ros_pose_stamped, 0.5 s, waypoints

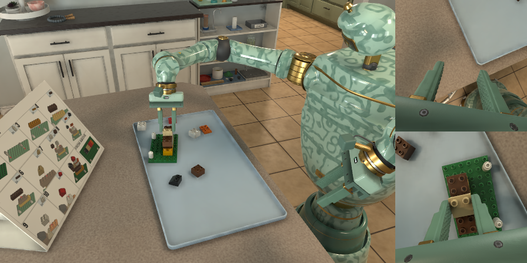R 575 -334 95, 17 31 -93, 89 -46 0, 31. L 427 195 187, 40 -41 -82, -71 -71 0, 50. Base. Camera 923 513 707, -40 -72 -57, -88 48 0
right_pose: {position: {x: 0.5752, y: -0.3337, z: 0.0950}, orientation: {x: -0.840, y: -0.511, z: -0.156, w: 0.093}}
right_gripper: {position: 0.0306}
left_pose: {position: {x: 0.4268, y: 0.1951, z: 0.1867}, orientation: {x: 0.881, y: -0.366, z: 0.275, w: 0.116}}
left_gripper: {position: 0.0501}
base: {forward: 0.0000, left: 0.0000, turn_left: 0.000}

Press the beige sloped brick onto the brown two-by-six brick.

right_pose: {position: {x: 0.5757, y: -0.3328, z: 0.0930}, orientation: {x: -0.840, y: -0.511, z: -0.154, w: 0.095}}
right_gripper: {position: 0.0001}
left_pose: {position: {x: 0.4269, y: 0.1953, z: 0.1866}, orientation: {x: 0.882, y: -0.366, z: 0.275, w: 0.116}}
base: {forward: 0.0000, left: 0.0001, turn_left: 0.000}
